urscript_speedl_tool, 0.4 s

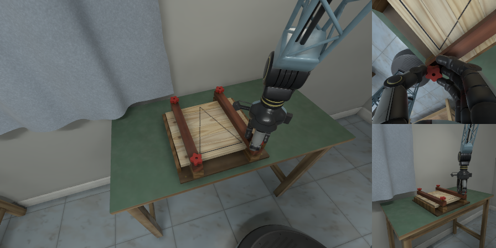R 224 500 361, 0 100 0, 45 0 89, 32, tips 0 -28 176, 30 13 174, 0 28 178, -30 18 176. Base. Camera 1385, -4 74 67, 100 5 0

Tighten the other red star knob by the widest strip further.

speedl(in_tool([0.000, 0.000, 0.000, 0.00, 0.00, 0.00]), a=5)
rq_move(184)
set_thumb([0.000, -0.018, 0.002])
set_index([0.000, 0.036, 0.008])
set_middle([0.000, 0.010, 0.000])
set_ring([0.000, 0.023, 0.005])
set_base([0.000, 0.000, 0.000])
